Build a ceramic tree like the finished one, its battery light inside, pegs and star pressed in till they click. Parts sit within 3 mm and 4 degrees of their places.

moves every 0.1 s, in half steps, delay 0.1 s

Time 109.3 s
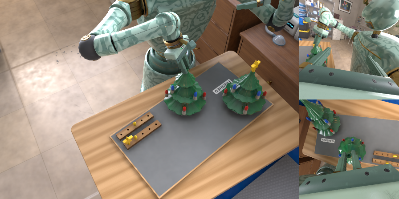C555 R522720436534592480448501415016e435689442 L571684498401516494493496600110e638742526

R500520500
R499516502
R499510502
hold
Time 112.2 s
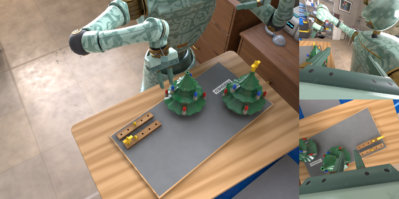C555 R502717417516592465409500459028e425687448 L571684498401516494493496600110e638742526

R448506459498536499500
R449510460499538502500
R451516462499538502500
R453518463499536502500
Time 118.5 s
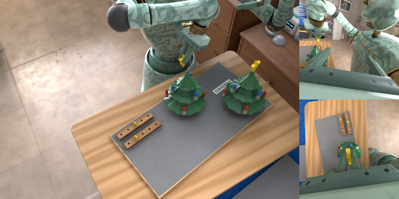C555 R520708440465591477440498580011e467659446 L571684498401516494493496600110e638742526

R536500505
R518500503
hold
hold
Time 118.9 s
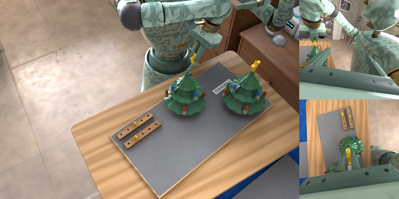C555 R529708441466591476440498580011e476659447 L571684498401516494493496600110e638742526

hold
hold
R492502493
R481504486
R468506480
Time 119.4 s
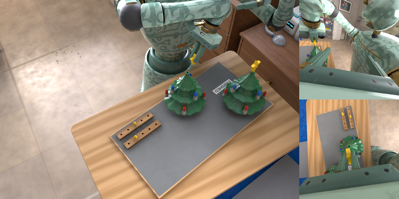C555 R528709440466591476440498580011e475659447 L571684498401516494493496600110e638742526

R465508477
R474512482
R488516492500498500500
R496518499
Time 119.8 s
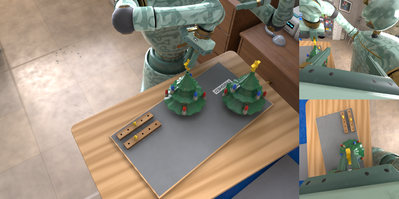C555 R522711435466591476440498580011e469661445 L571684498401516494493496600110e638742526

R499520502
R499518502
R500516500
R500512500
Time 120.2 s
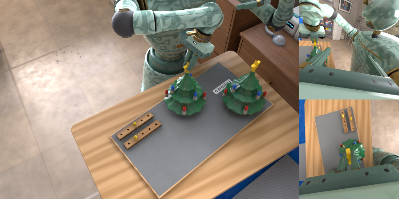C555 R522715435466591476439498579011e468663444 L571684498401516494493496600110e638742526

hold
hold
R498506499
R498500499
R498498499
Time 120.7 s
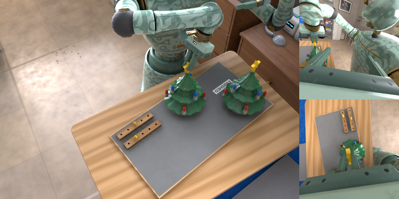C555 R522715435467591476439499579011e468663444 L571684498401516494493496600110e638742526

R496498499
hold
R498498499500500500514
hold
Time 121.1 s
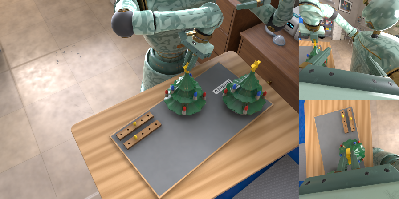C555 R521715435467591476439498579011e468663444 L571684498401516494493496600110e638742526

hold
hold
R499500502
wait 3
R499486502
R499470502500500500534
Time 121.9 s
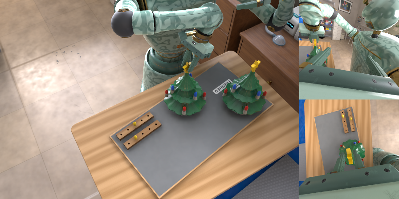C555 R521715435467591476439498579025e468663444 L571684498401516494493496600110e638742526

R498450501
R489442501500498500500
R465454498500486500500
R439472496500472500500
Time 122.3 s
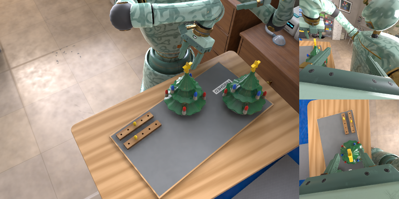C555 R521706435467591476439498579059e467657447 L571684498401516494493496600110e638742526

R425486494500464500500
R424492496502464501500
R424496496502464501500
R424498496502464501500
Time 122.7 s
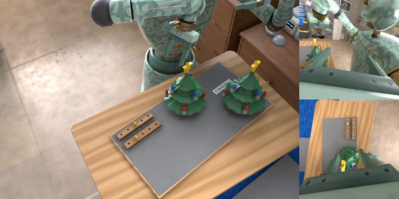C555 R506702434474592470422498562059e449656450 L571684498401516494493496600110e638742526

R424502496502464501500
R428502497502466501500
R438504498500472500500
R450504500500478500500
